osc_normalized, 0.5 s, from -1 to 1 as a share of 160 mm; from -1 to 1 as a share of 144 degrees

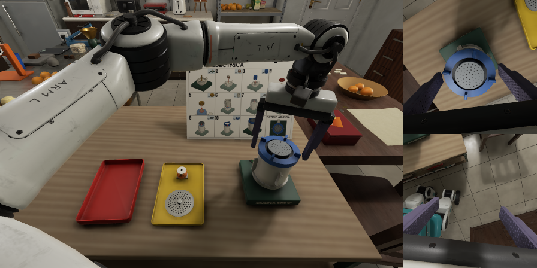R 301 -322 403, 0 0 -100, 0 -100 0, 128. L 544 12 162, 0 0 -100, -12 99 0, 118. Base. Head 27 41. Camera 145 38 509, 67 34 -66, 45 -89 0

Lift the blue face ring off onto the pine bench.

[0.000, 0.000, 0.000, 0.000, 0.000, 0.000, -1.00, 0.000, 0.001, -0.002, 0.000, 0.000, 0.000, -0.21, 0.000, 0.000, 0.000, 0.000, 0.000]
